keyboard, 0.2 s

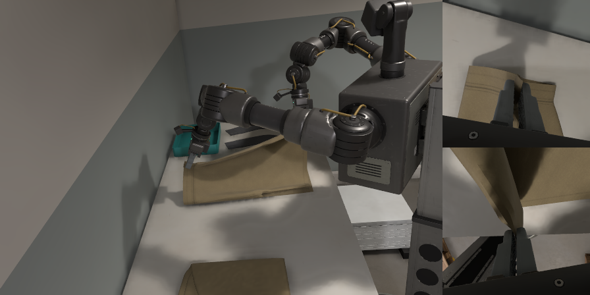R 232 674 1475, -1 95 -33, 4 33 94, 4. L -206 736 1407, -45 89 7, 5 -5 100, 8. Base. Camera 867, -5 43 90, 99 11 0

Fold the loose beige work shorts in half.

R> d1 f17 w17 k2 x4 L> f8 w13 x3
